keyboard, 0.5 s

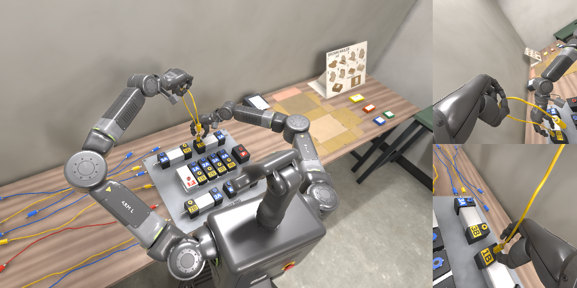R 6 953 861, -10 99 -8, -92 -6 39, 30, tips 15 24 125, 24 70 126, 6 70 126, -10 41 66, -22 39 60. L -54 625 782, 29 88 39, -52 48 -70, 0, tips 17 -44 106, 18 -59 108, 6 -45 63, -10 -43 56, -22 -42 51. Base. Camera 1863, 7 76 64, 100 -10 0

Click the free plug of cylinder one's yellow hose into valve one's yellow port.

R> d48 r81 s6 e1 x1
